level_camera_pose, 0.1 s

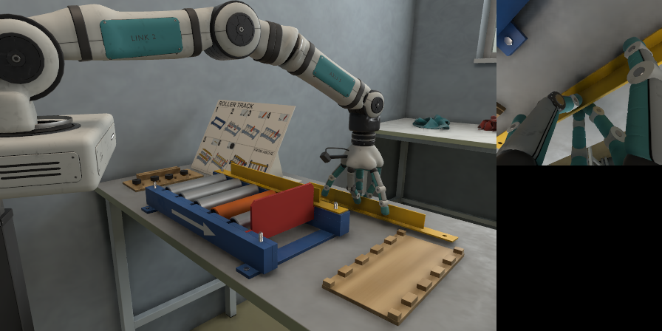R 293 337 911, 0 100 0, 76 0 65, 1, tips 0 -7 146, 91 -30 144, 6 7 147, -6 7 147, -91 -30 144. Base. Camera 378, 0 26 97, 100 2 0
R573584478500600500576500565001t500500500i500500500m500500500r500500500l500500500 B500500500

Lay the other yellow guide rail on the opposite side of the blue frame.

R573577478500600500576500565016t500522483i498501501m485479482r515481483l501501501
